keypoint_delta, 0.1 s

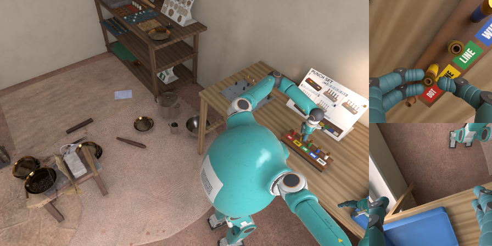R 719 1067 397, 0 100 0, -32 0 95, 126, tips 0 -75 146, 12 74 147, -12 74 147. L 724 1205 961, 10 98 18, -34 20 -92, 17, tips 0 18 129, 12 -17 130, -12 -17 130. Base. Camera 1306, 0 75 66, 100 0 0

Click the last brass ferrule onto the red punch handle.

R500501500 L500485501498502497500500505t500500500i500500500m500500500
